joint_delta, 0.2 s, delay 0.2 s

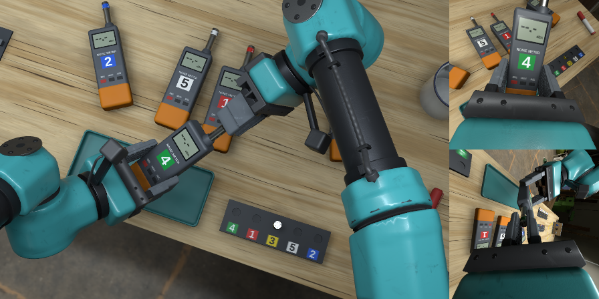R joints -15 59 47 35 99 167, 688 21 193, -52 67 -53, -24 48 84, 12. L joints 1 31 108 83 30 -132, 620 128 127, 54 -69 -49, -79 -61 -1, 55. Camera 491 11 920, 21 2 -98, 11 -99 0

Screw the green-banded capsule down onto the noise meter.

R500500501500500504515 L500499500499500501490
